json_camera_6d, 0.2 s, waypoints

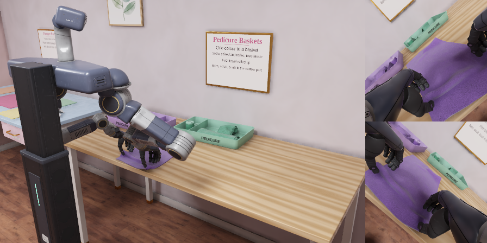R -170 204 1644, 3 92 39, 50 -35 79, 35, tips 15 22 125, 21 71 125, 4 72 125, -12 72 122, -28 74 110. L -297 160 1777, 9 93 34, -71 30 -63, 35, tips 15 -22 124, 21 -71 125, 4 -71 125, -13 -72 122, -28 -73 109. Base. Camera 751, -2 -95 -32
{"right": {"position": [-0.170, 0.204, 1.644], "rotation": [-0.868, -0.171, 0.466, 0.496, -0.354, 0.793], "gripper": 0.035, "thumb": [0.015, 0.022, 0.125], "index": [0.021, 0.071, 0.125], "middle": [0.004, 0.072, 0.125], "ring": [-0.012, 0.072, 0.122], "little": [-0.028, 0.074, 0.110]}, "left": {"position": [-0.297, 0.160, 1.777], "rotation": [0.695, 0.187, -0.694, -0.713, 0.303, -0.632], "gripper": 0.035, "thumb": [0.015, -0.022, 0.124], "index": [0.021, -0.071, 0.125], "middle": [0.004, -0.071, 0.125], "ring": [-0.013, -0.072, 0.122], "little": [-0.028, -0.073, 0.109]}, "base": [0.000, 0.000, 0.000]}

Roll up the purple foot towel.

{"right": {"position": [-0.168, 0.180, 1.644], "rotation": [-0.868, -0.172, 0.467, 0.497, -0.353, 0.793], "gripper": 0.035, "thumb": [0.015, 0.022, 0.125], "index": [0.021, 0.071, 0.125], "middle": [0.004, 0.072, 0.125], "ring": [-0.012, 0.071, 0.121], "little": [-0.028, 0.074, 0.110]}, "left": {"position": [-0.292, 0.140, 1.774], "rotation": [0.695, 0.187, -0.695, -0.713, 0.303, -0.632], "gripper": 0.034, "thumb": [0.015, -0.022, 0.124], "index": [0.021, -0.072, 0.125], "middle": [0.004, -0.071, 0.125], "ring": [-0.013, -0.072, 0.121], "little": [-0.028, -0.073, 0.109]}, "base": [0.000, 0.000, 0.000]}
